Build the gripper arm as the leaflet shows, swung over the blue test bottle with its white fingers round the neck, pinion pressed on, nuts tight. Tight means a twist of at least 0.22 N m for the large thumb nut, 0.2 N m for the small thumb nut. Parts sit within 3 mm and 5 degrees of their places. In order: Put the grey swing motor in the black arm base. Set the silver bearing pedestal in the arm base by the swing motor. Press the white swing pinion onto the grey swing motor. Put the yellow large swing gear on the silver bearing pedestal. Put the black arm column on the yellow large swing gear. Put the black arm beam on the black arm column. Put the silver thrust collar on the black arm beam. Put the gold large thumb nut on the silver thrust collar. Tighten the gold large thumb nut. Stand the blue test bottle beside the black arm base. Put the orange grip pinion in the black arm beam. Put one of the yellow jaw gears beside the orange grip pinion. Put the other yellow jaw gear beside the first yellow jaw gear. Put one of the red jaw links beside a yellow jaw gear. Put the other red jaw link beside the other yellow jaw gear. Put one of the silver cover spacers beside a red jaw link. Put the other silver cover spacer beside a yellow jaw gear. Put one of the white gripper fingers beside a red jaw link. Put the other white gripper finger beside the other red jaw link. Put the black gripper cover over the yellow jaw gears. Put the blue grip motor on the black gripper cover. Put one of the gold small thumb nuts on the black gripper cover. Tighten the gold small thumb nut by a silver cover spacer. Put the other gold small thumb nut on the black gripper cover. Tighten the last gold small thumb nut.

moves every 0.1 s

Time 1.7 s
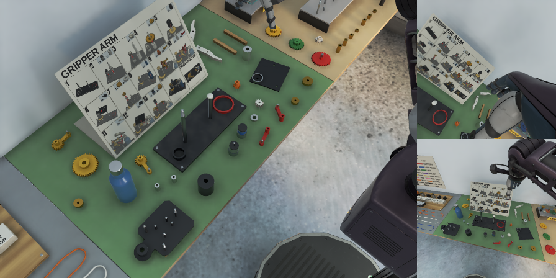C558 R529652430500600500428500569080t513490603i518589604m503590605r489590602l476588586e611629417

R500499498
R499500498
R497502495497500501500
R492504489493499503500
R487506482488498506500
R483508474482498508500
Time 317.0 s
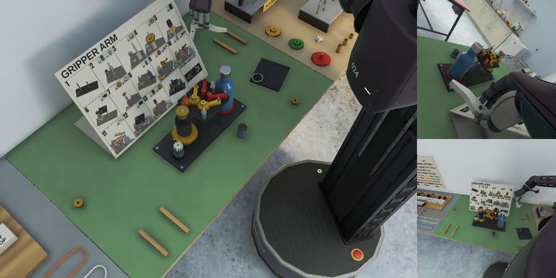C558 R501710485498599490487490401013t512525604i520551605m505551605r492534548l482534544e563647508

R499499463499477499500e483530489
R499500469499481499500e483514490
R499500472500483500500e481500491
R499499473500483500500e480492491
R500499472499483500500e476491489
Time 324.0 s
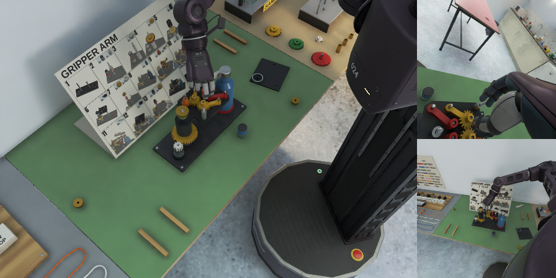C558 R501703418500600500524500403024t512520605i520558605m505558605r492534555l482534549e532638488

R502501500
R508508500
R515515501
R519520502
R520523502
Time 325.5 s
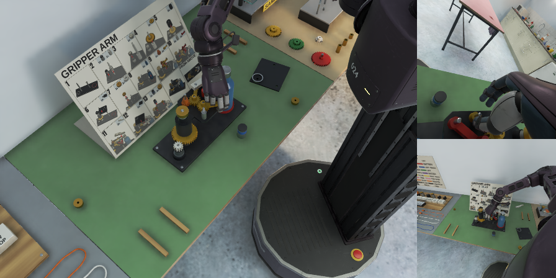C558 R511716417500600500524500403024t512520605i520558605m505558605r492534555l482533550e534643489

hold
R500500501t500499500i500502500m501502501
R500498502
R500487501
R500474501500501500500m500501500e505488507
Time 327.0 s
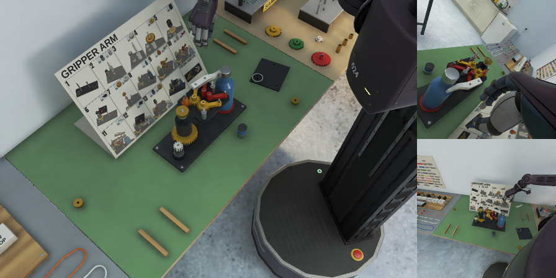C558 R501700463498600496454496411027t512520605i520560606m505560606r492534555l482533550e569642510

R489500549499529501500
R490500549500528501500e525507504
R490499549500529501500
R490499549499529501500
R489500549500529502500
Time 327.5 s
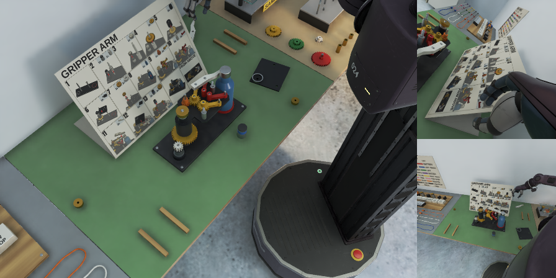C558 R496700491495600496415493447027t512520605i520560606m505560606r492534555l482533550e581645512

R489500550500528502500
R489500550500527502500
R489503550501527501500
R489513546501525501500
R490525539501522501500
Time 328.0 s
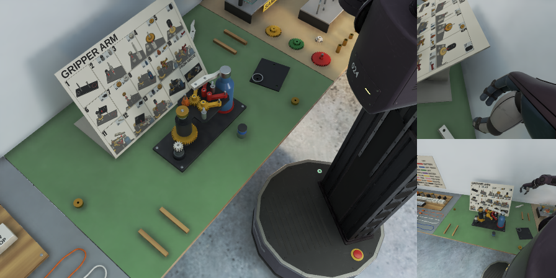C558 R490704517491600498401491493027t512520605i520560606m505560606r492534555l482533550e581644512

R493538526501520501500
R496548512501517501500
R499551503501511501500
R500550498501505501500
R500545497
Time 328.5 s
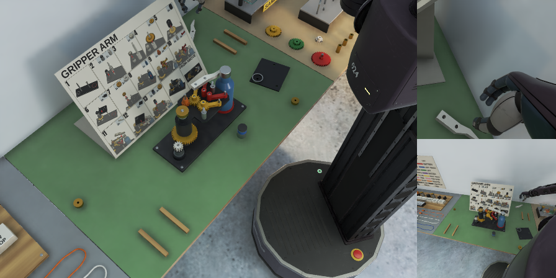C558 R489729523490599501402490515027t512520605i520560605m505560606r492534555l482533550e568644510

R499538497
R500530498
R501522498
R501511498
R501503498
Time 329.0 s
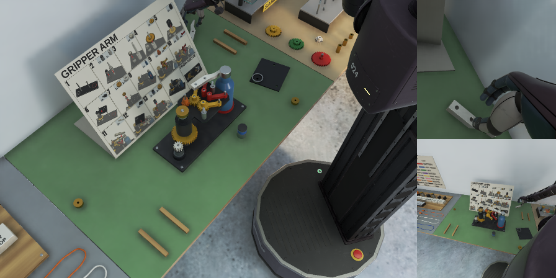C558 R488741523490599501402490515027t512520605i520560606m505560606r492534555l482533550e556649505

hold
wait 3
R500499497
hold
hold
hold
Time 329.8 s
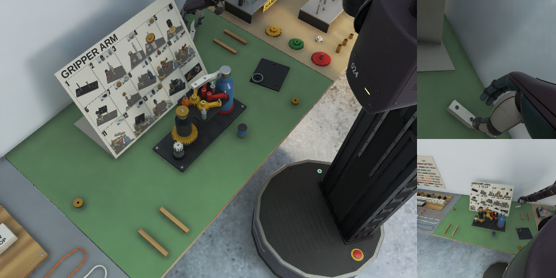C558 R488741523490599501402490515027t512520605i520560606m505560606r492534555l482533550e556649505

R501508498500501500500
R502516498
R501518498e492515493
R501517498e495517494
R501514498
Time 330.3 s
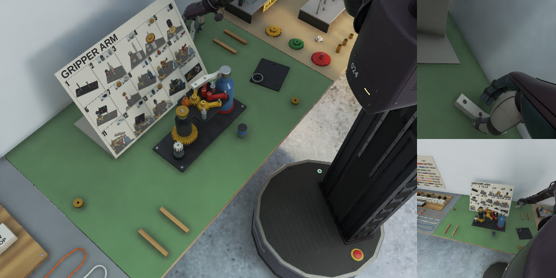C558 R489748523490599501402490516027t512520605i520560606m505560606r492534555l482533550e553655502

R501509498
R501504498
hold
Rt501499500
hold
Rt501505500i500494500m500494500
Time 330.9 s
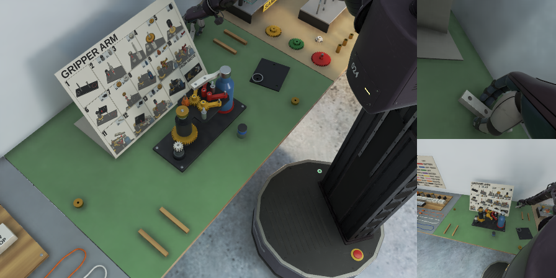C558 R489751522490599501402490516027t512520604i520560606m505560606r492534555l482533550e552657501

hold
Ri500494500m500494500
Rt500505500i500494500m500494500
Rt500504500i500494500m500494500
Rt500500499m500498500
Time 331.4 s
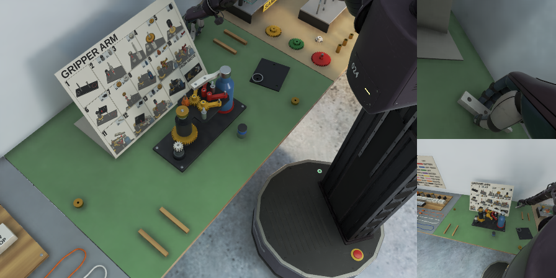C558 R489751522490599501402490516015t513524605i520551606m505552606r492534555l482533550e552657501

Rt500506498i499497499m500497498
Rt501513496i499495498m499495497r500500498l500500498
R501500499t502518495i499494497m499493496
Rr500500497l501500498
Ri499493497l501500498
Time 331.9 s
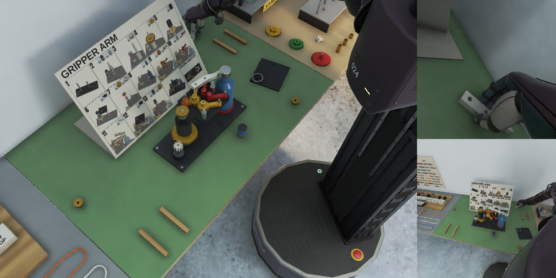C558 R489751522490599501402490516013t513525604i520551605m505551605r492533553l483533548e552657501

Rt501515495r500500498
Rr500500498l500500498
R501498499
R502488498i498492498r500500498l500500498
R505478497
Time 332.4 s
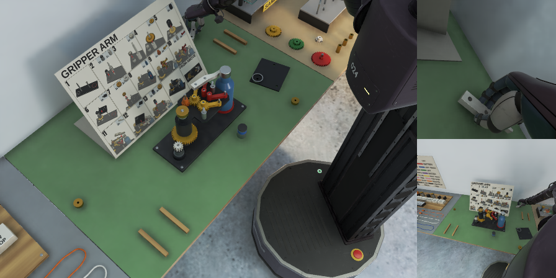C558 R489748523490599501402490516013t513525604i520551605m505551605r492533550l482533545e553656502

R517475492500499501500r500500498l500501498
R529478487500498501500
R537481482500497500500
R541482476500496499500r500501499l500501499
R538480469500496500500
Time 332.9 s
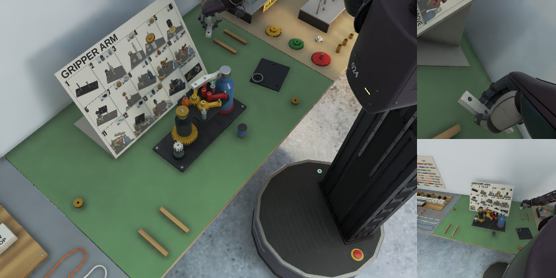C558 R506738515489599501401489512013t513525604i520551606m505551605r492534548l482534543e571644510

R531478464500495500500
R519477458500495499500
R508478455500495499500r499501499
R499482461500495500500e492485497
R493488471e484489496
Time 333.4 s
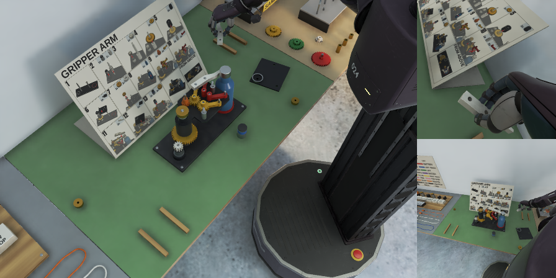C558 R512727495489599501401489503013t513525604i520551606m505551605r491535547l482535543e577633511

R490491476499498500500e480490495
R489491478499498500500e476487493
R489492478500498500500e473486491
R488493479500498500500e472489489
R487493480500498500500e473488488
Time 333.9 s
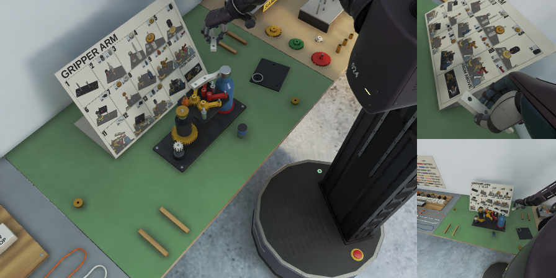C558 R506723484489599500401489500013t513525604i520551606m505551605r491535547l482535543e564626507

R488493480e474489487
R490494483499499500500e478490488
R494497490e487495493
Re496499498
hold
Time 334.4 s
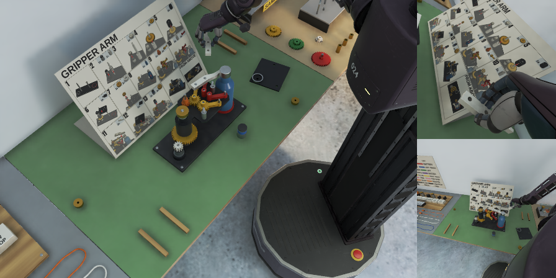C558 R503721478489599499401489499013t513525604i520551606m505551605r491535547l482535543e555622503

hold
R500499499
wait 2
Rt500515495m500494498r500501500l500501500
R500499500
hold
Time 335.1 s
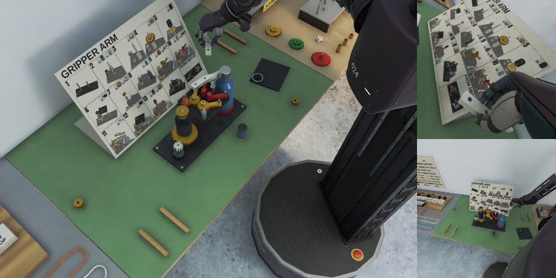C558 R502721479489599499401489499013t512526604i520551606m505552605r491535547l482535543e555622503

hold
hold
B501502497
B502507489
B504514479
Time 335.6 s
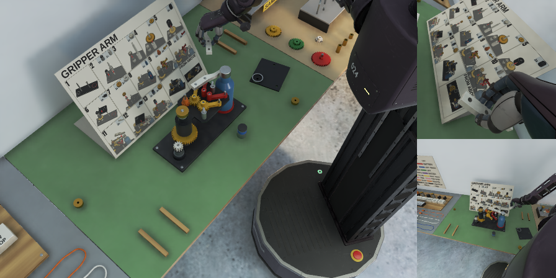C558 R503721479489599499401489501013t511526604i520551606m505552606r491536547l482536543e556622502

B507522468
B510528457
Rt503515496i499491497m500493497 B512534448
B514539440
B516544433
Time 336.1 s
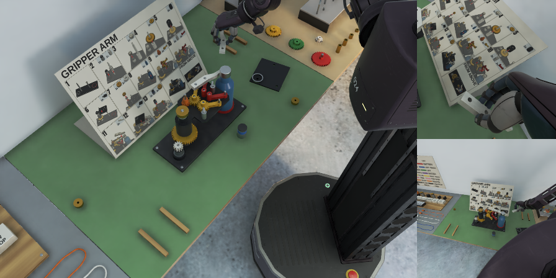C558 R516721480489599501402489517013t512525604i520551606m505552606r491536547l482536543e572622494

B518547427
B519550423
B520551421
B520551421
R499501500 B520551420
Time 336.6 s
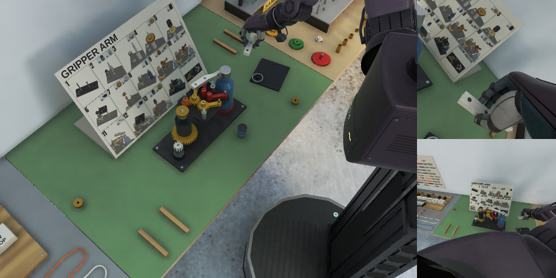C558 R537721477490599504411489544013t512525605i520551606m505552605r491536547l482536543e595622475

B519550421
B518548425
B516544432
B515541438
B513536445
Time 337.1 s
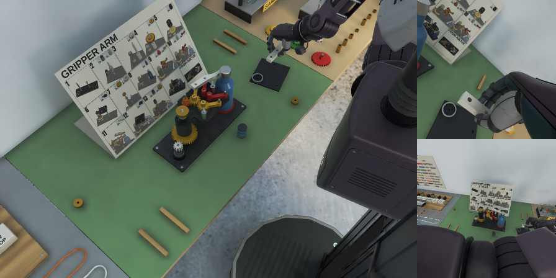C558 R556721469492599507426489566013t512525605i520551606m505552605r491536547l482536543e611622451

B511530453
B508523464
B505517474
B503510485
hold
